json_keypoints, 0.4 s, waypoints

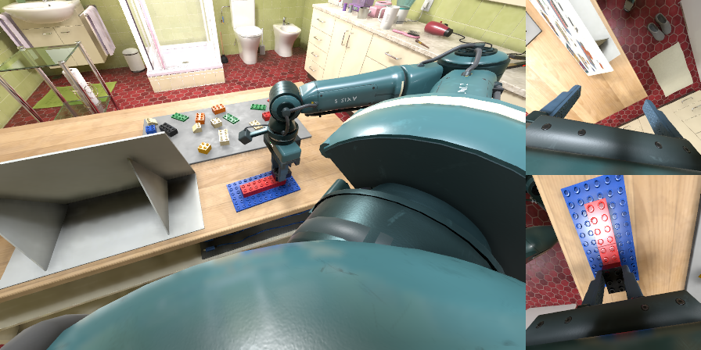R 293 -358 50, 0 0 -100, 90 -44 0, 31. L 611 238 318, 0 0 -100, -25 97 0, 110. Base. Head -48 49. Camera 81 -58 462, 44 -48 -76, -74 -67 0
{"right": {"points": [293.3, -358.3, 170.1, 270.4, -346.9, 50.2, 315.8, -369.0, 50.0]}, "left": {"points": [610.1, 238.3, 437.5, 594.0, 301.3, 317.6, 627.2, 175.6, 317.5]}, "base": [0.0, 0.0, 0.000], "head": [-0.838, 0.862]}

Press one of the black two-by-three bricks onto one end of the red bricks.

{"right": {"points": [293.5, -358.6, 167.8, 284.2, -354.0, 47.9, 302.2, -362.7, 47.8]}, "left": {"points": [610.2, 238.4, 437.3, 594.1, 301.4, 317.3, 627.2, 175.7, 317.3]}}
